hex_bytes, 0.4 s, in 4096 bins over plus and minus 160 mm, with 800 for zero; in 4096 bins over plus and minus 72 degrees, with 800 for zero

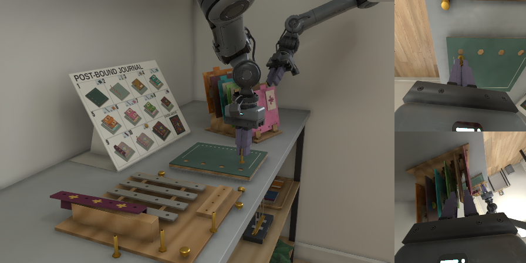R 291 223 1374, -42 63 -65, 71 -21 -67, 19. L 123 332 905, 0 100 0, -83 0 56, 6. Base. Camera 1220, 0 29 96, 100 1 0

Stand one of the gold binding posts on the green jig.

800800800800800800CB986E7EF8BA8008018B2FEC800800800
